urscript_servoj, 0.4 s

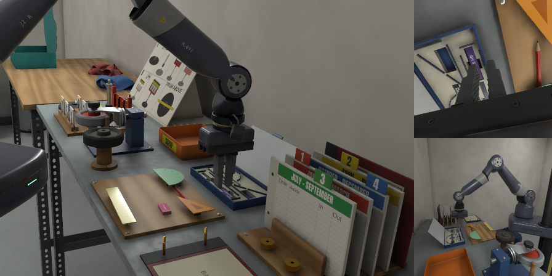R joints -33 57 70 0 53 79, 513 291 38, 0 0 -100, -72 -70 0, 14. Torso joints 520. Base. Camera 720 -579 426, -26 91 -31, 95 29 5
servoj([-0.5701, 0.9958, 1.2282, -0.0015, 0.9190, 1.3714])
rq_move(222)
set_torso([0.520])
set_base([0.000, 0.000, 0.0000])

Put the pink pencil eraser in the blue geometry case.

servoj([-0.5116, 0.8373, 1.5506, -0.0001, 0.7566, 1.3727])
rq_move(171)
